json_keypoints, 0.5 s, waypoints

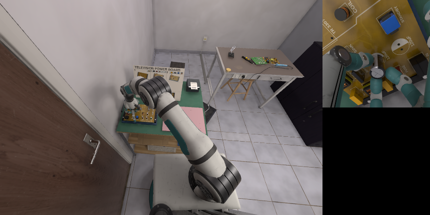R 577 410 61, 0 3 -100, 6 100 3, 24, tips 0 -20 145, 91 -29 144, 13 17 146, -12 16 146, -91 -29 144. Base. Camera 16 189 896, 58 -1 -82, -2 -100 0
{"arm": {"points": [576.3, 406.4, 181.0, 575.4, 387.4, 60.5, 577.9, 431.8, 61.7], "thumb": [0.0, -19.7, 145.2], "index": [91.0, -29.4, 144.0], "middle": [12.8, 16.6, 145.9], "ring": [-11.7, 16.3, 145.9], "little": [-90.7, -29.3, 144.0]}, "base": [0.0, 0.0, 0.000]}

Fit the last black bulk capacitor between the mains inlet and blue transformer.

{"arm": {"points": [576.2, 406.3, 195.0, 575.3, 385.5, 74.4, 578.1, 433.8, 75.7], "thumb": [0.0, -21.7, 146.2], "index": [111.2, -35.8, 130.4], "middle": [13.2, 18.2, 146.9], "ring": [-13.6, 18.0, 146.9], "little": [-109.9, -35.5, 131.4]}, "base": [0.4, 0.0, 0.000]}
